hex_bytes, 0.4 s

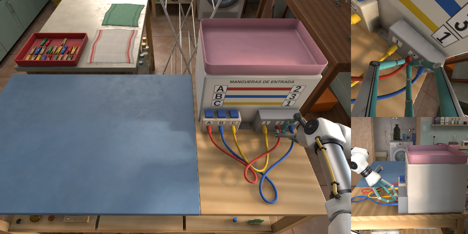R 431 721 487, -7 76 64, 99 -4 16, 9, tips 0 -21 199, 6 4 197, -5 0 196. Camera 771, 0 79 61, 100 0 0

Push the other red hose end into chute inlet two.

7947EB7C38077FA80BFFF800800800800800800800800800
